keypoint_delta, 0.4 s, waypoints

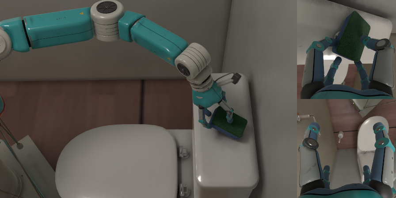R -450 866 287, 0 100 0, 78 0 62, 126, tips 0 -73 123, 72 0 123, 0 72 123, -72 0 123. L 125 1064 586, 32 92 -23, 75 -40 -53, 56, tips 0 45 123, 35 0 124, 0 -25 123, -36 0 124. Camera 1125, -5 85 52, 100 6 0

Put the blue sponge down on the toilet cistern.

L508516421504498497498503501t500500500i492500499m500500500r506500499
